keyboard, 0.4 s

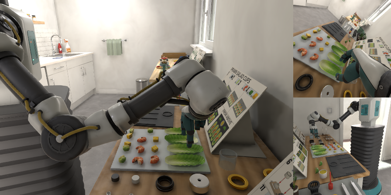R 121 306 514, 0 99 11, 6 -11 99, 45, tips 15 17 124, 24 75 126, 6 78 125, -10 40 66, -21 39 59. Base. Camera 434, -1 32 95, 100 2 0

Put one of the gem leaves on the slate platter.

> f6 s1 x25 thumb 0 10 0 index 0 -7 0 middle 0 -8 0
